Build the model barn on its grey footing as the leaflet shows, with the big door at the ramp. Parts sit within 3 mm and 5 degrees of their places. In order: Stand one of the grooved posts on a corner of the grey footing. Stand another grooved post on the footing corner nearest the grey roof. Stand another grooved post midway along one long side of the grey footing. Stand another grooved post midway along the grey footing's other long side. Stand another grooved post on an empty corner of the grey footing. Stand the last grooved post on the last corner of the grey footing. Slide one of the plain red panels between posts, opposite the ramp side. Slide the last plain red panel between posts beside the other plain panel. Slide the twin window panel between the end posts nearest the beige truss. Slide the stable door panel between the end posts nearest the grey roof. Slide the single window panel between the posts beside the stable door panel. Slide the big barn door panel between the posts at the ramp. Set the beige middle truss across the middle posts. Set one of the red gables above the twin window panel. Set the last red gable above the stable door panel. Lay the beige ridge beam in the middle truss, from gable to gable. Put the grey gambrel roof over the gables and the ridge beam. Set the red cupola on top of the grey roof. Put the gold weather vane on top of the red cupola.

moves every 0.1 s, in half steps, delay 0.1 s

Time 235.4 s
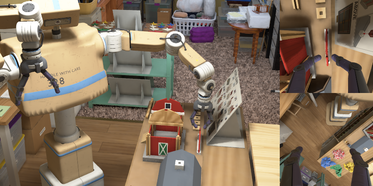C527 R410661560500600500580500560126t500426646i500574647e358597581 L572764672495600501599505485027t500522646i500479646e538665700

L494496498
hold
hold
L498512501t500496500i500504500
L498528499500498500500
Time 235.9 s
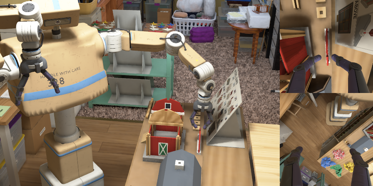C527 R410661560500600500580500560126t500426646i500574647e358597581 L572764671495600501599505485027t500522646i500479646e538665700

L496534499t500496500i500504500
L498534501t500496500i500504500
L498532501t500496500i500504500
L498526501t500496500i500504500
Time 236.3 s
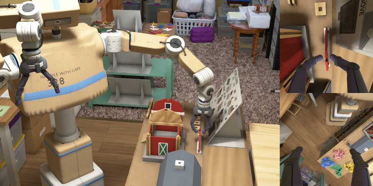C527 R410661560500600500580500560126t500426646i500574647e358597581 L572772671494600501599506486017t500517646i500483646e538670697

L496514499t500496500i500504500
Lt500496500i500504500
Lt500496500i500504500
L498496501t500496500i500504500
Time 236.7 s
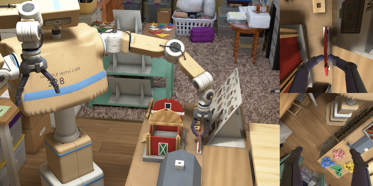C527 R410661560500600500580500560126t500426646i500574647e358597581 L572776671494600501599506486008t500512646i500488646e537673695

Lt500496500i500504500
Lt500497499i500505498
Lt500489494i500518491
Lt500481489i500529482
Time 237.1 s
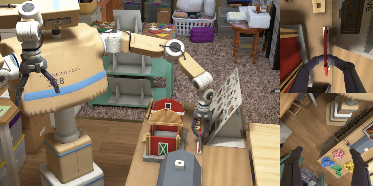C527 R410661560500600500580500560126t500426646i500574647e358597581 L572776671495600501599505486001t500509646i500491646e537673695

Lt500479488i500531480
L496490501i500531481
L490468497500504500500
L483444493500512500500
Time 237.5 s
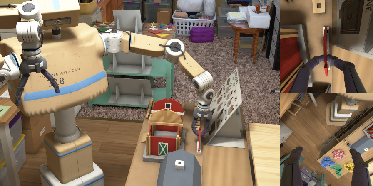C527 R410661560500600500580500560126t500426646i500574647e358597581 L572775671495600501599505485000t500507645i500491645e537672695

L473420486500520500500
L466404480500528500500
L463396478502532501500
L459394475502534501500
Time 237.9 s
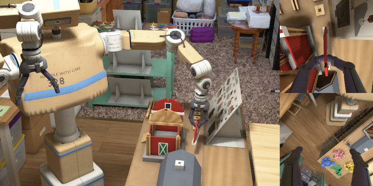C527 R410661560500600500580500560126t500426646i500574647e358597581 L567757668496600501595504469000t500508645i500491645e538662702

L457400475501536502500
L455410474501540502500e495452494
L455438474501540502500e496464484
L455466474501538502500e498478479
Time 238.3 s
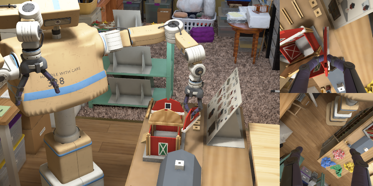C527 R410661560500600500580500560126t500426646i500574647e358597581 L559738662497600502583504444000t500508645i500491645e538651705

L456484472501538502500
L455492474502538501500
L454496472502540501500
L455496474500538500500
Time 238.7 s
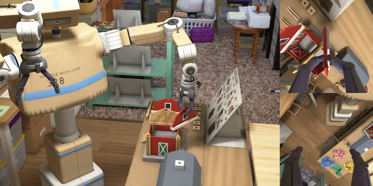C527 R410661560500600500580500560126t500426646i500574647e358597581 L550735656497600505563505423000t500508645i500491645e537648702

L455498474499538502500
L455498474499540502500
L456498472500538500500
L456498472500538500500
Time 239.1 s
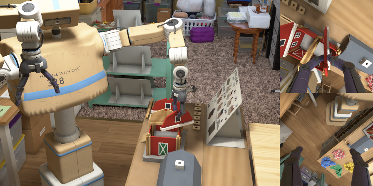C527 R410661560500600500580500560126t500426646i500574647e358597581 L540735650499600506535506406000t500508645i500491645e537647695

L455496474499538502500
L457496475499538502500
L455498474500538500500
L457498475500538500500e489488459
